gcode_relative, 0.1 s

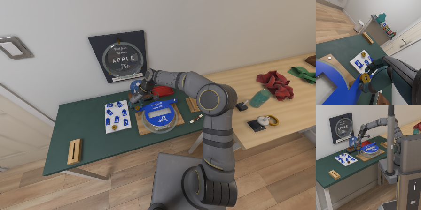R 391 339 900, 0 0 -100, -44 90 0, 33, tips 13 16 105, 20 62 105, 5 62 105. Base. Camera 13 169 1460, 59 8 -80, 13 -99 0

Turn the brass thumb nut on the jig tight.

G91 G1 X0.1 Y-7.8 Z-0.2 A0.0 B0.0 C0.0 S32.9
